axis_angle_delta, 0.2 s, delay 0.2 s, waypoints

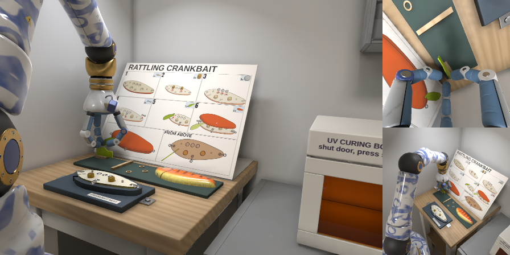R 560 -103 39, -1 0 -100, 22 98 0, 18, tips 0 -17 132, 15 9 133, -15 9 133. Camera -202 -135 229, 95 -26 -18, -26 -97 4

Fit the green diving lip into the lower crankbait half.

position: -0.3 0.0 -1.7; rotation: -0.07 -0.06 -1.00 0.9; gripper: 1.8; index: 0.0 0.0 0.0; middle: 0.0 0.0 0.0
